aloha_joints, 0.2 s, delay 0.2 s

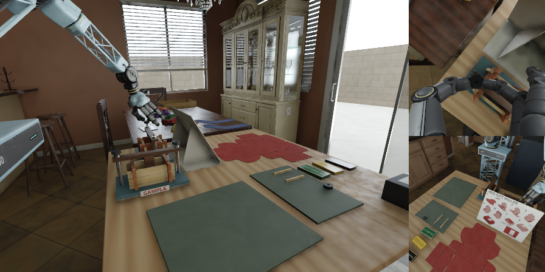R joints -71 47 -24 91 20 28 94, 558 650 190, 28 17 -95, 59 -81 3, 23, tips 0 -26 158, 30 109 168, 0 21 161, -30 112 167. Torso joints 529. Base. Camera 411 -573 439, 37 88 -29, 92 -40 -4
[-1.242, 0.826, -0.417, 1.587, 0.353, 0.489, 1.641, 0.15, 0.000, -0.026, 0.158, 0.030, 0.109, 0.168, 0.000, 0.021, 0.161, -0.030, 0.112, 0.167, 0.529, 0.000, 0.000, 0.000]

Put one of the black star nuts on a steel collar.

[-1.239, 0.835, -0.411, 1.589, 0.357, 0.476, 1.638, 0.06, 0.000, -0.023, 0.157, 0.030, 0.109, 0.168, 0.000, 0.018, 0.159, -0.030, 0.116, 0.164, 0.529, 0.000, 0.000, 0.000]
